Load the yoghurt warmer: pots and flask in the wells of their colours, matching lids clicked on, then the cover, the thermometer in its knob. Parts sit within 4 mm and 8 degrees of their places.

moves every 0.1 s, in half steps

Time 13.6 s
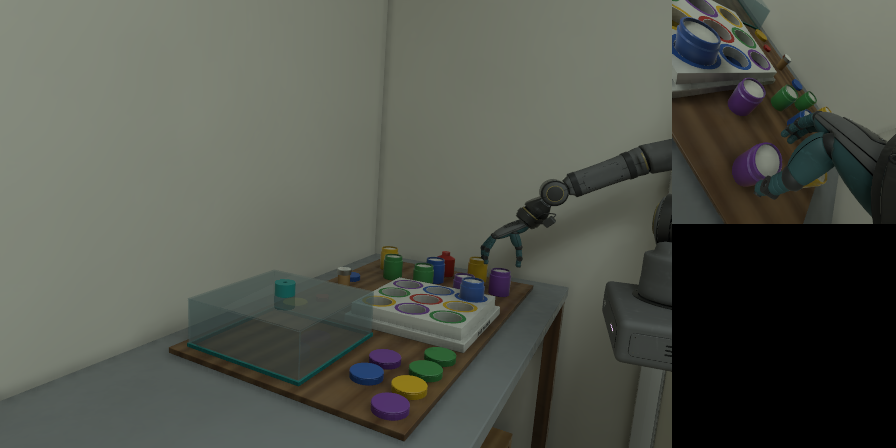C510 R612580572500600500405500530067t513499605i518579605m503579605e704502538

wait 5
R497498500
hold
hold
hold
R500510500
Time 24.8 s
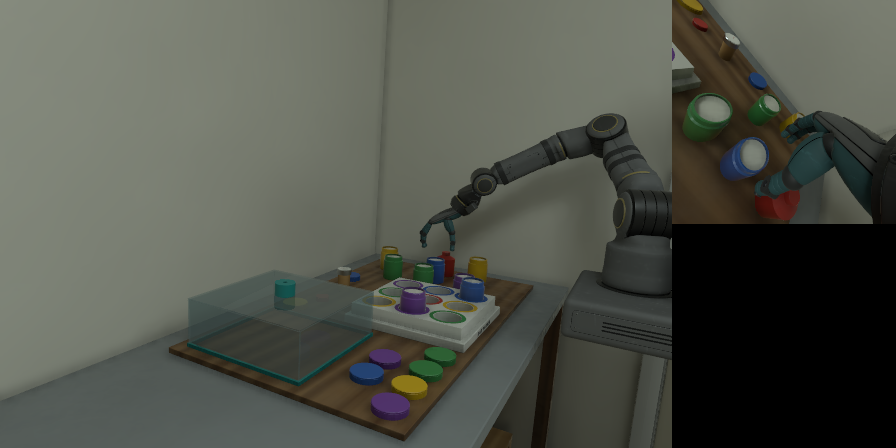C510 R577577603500600500411500545067t513499605i517579606m503579606e668498566

R558510583
R536508554e531536519
hold
R508502512
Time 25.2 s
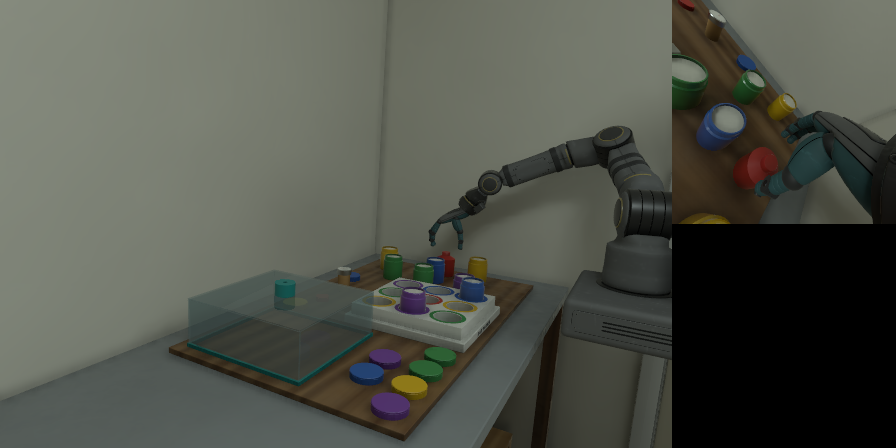C510 R585578613500600500411500545067t513499605i517579606m503579606e674504570

hold
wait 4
R497500500
R496500499
hold
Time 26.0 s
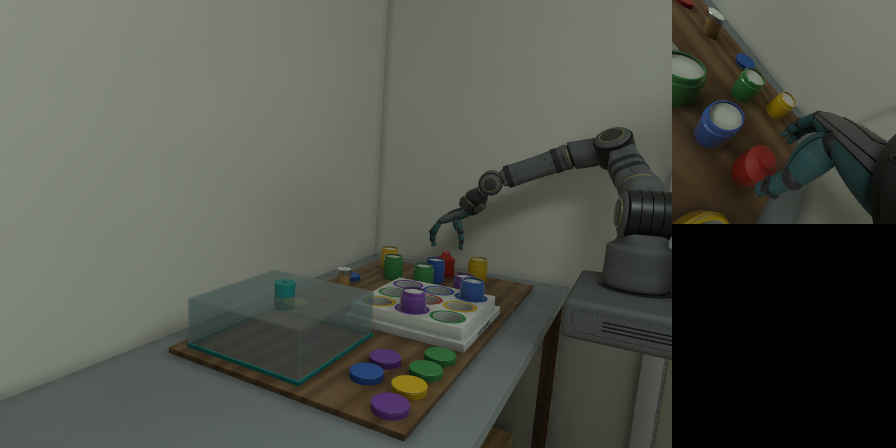C510 R585578614500600500411500545067t513499605i517579606m503579606e675505570

R498500499
hold
hold
R497510500
R497524500
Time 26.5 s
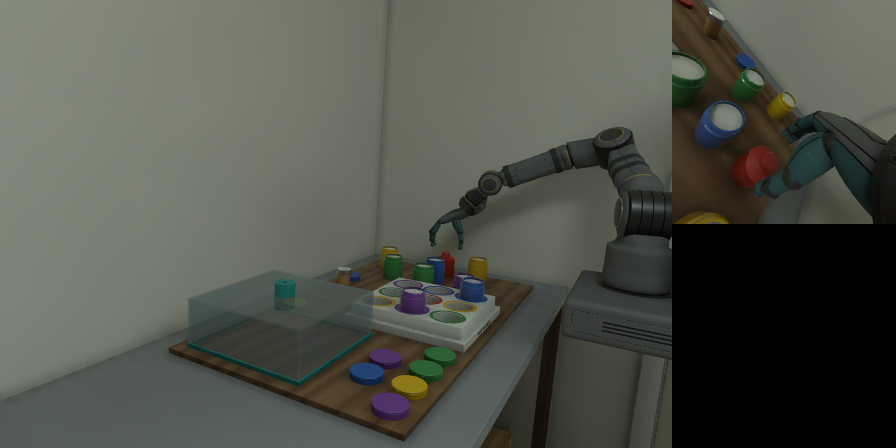C510 R585579614500600500411500545067t513499605i517579606m503579606e674505570

R497554500
R500574500t500501500i500498500m500498500
R500570500t500504500i500496500m500496500
R500548500
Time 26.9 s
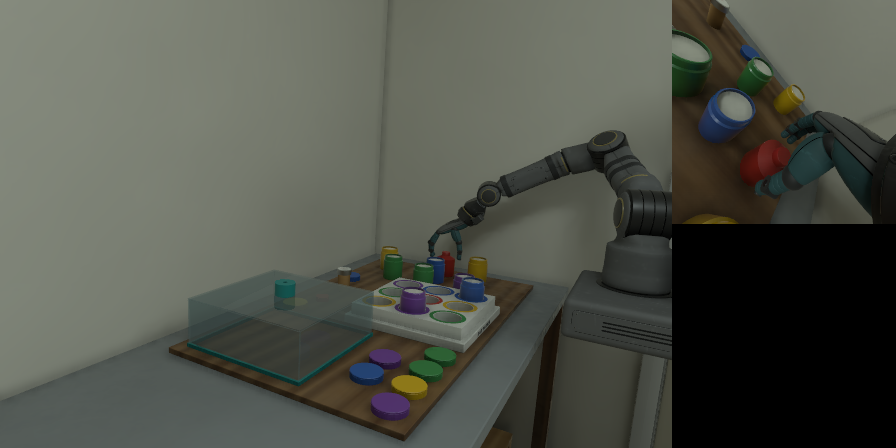C510 R585588614500600500411500545064t513501605i517577606m503578606e672507572

Rt500503500i500496500m500496500
Rt500503500i500496500m500495500
Rt500503500i500496500m500495500
Rt500503500i500496500m500495500
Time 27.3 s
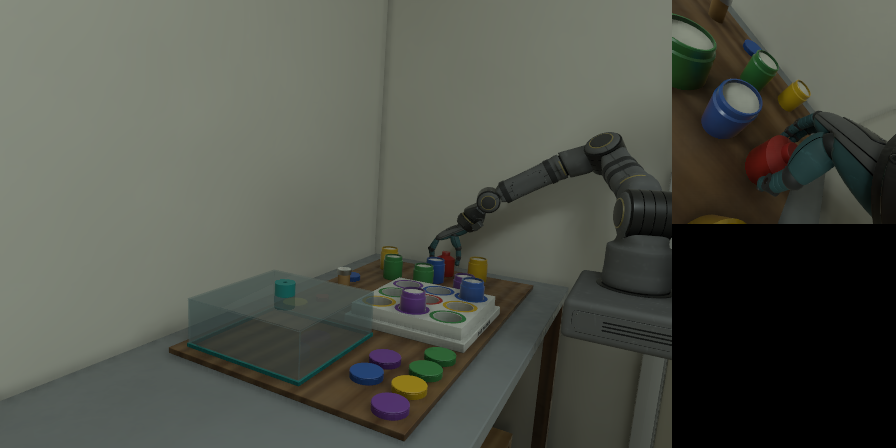C510 R584591614500600500411500545055t513504605i517572606m503572606e671508572

Rt500503500i500496500m500494500
Rt500503500i500496500m500494500
Rt500499500i500496500m500499500
Ri501500500m500499499
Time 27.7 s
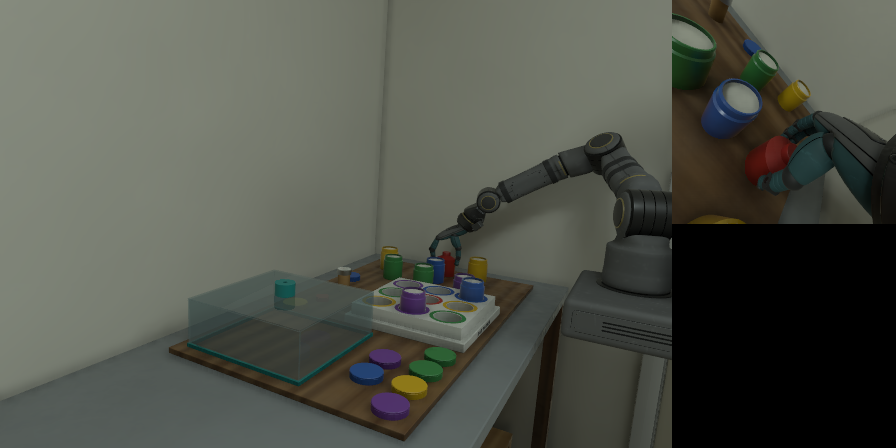C510 R584591614500600500411500545051t513505605i517568606m503568606e671508572

Rt500508500i500496500m500496499
R500496500t501517499i500492499m501494499
R500480500t501522497i500487498m501492498
R498458499
R496422492t501521497i499486498m500490498
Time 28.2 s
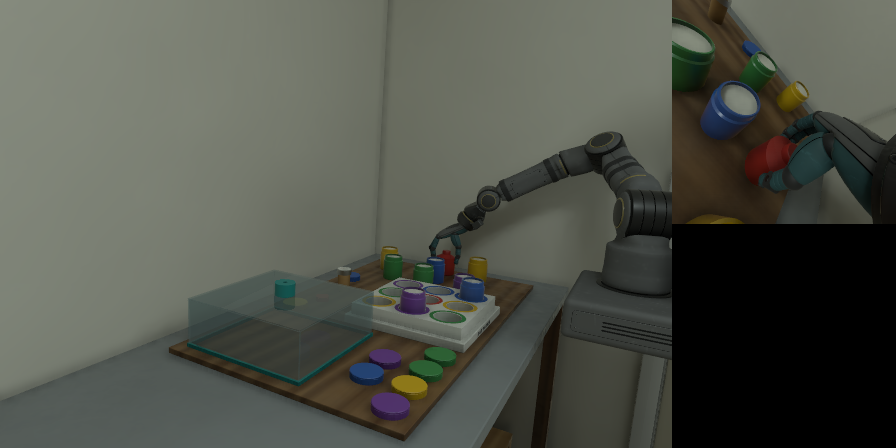C510 R585589614500600500411500545047t513507605i518567605m504568605e671507572

R492392478500498500500e522464477
R484384450500494500500
R475392421500488500500
R466420395498486499500
